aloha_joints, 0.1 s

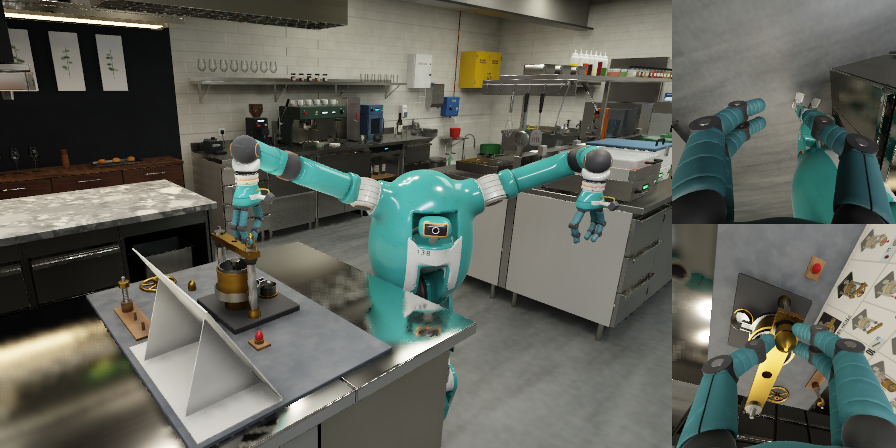R joints 123 93 -107 54 107 -105 17, 400 -617 269, 0 0 -100, 84 -55 0, 16, tips 0 -17 145, 12 17 146, -12 16 146. L joints 128 99 -104 109 -65 96 -42, 363 385 217, -1 0 -100, 27 -96 0, 40, tips 0 29 145, 12 -28 146, -12 -28 146. Torso joints 486. Base. Camera 1547 -525 658, -95 12 -30, 12 99 0
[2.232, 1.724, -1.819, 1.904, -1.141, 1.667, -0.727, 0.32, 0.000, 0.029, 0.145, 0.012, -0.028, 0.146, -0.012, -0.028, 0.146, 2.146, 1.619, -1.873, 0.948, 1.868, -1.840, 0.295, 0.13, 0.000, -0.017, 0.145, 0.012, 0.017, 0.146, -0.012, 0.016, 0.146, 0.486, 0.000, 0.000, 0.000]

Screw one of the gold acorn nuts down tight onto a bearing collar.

[2.232, 1.723, -1.819, 1.903, -1.141, 1.667, -0.728, 0.32, 0.000, 0.029, 0.145, 0.012, -0.028, 0.146, -0.012, -0.028, 0.146, 2.133, 1.610, -1.859, 0.934, 1.867, -1.850, 0.745, 0.01, 0.000, 0.006, 0.134, 0.012, -0.004, 0.137, -0.012, -0.002, 0.139, 0.486, 0.000, 0.000, 0.000]
